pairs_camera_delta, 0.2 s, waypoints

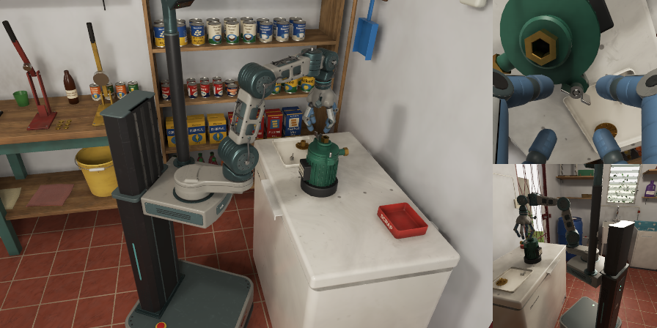R 287 -157 1477, 4 81 58, -47 -50 73, 62, tips 0 -41 158, 40 0 157, 0 40 158, -40 0 157. Base. Camera 927, 1 -84 -54

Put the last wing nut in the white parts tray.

position x=+0 y=-2 z=-1 rotation rx=+0.6 ry=+7.6 rz=+4.9 grip=-1 thumb thumb_x=+0 thumb_y=+0 thumb_z=+0 index index_x=+0 index_y=+0 index_z=+0 middle middle_x=+0 middle_y=+0 middle_z=+0 ring ring_x=+0 ring_y=+0 ring_z=+0 | base forward=+0 left=+0 turn_left=+0.0
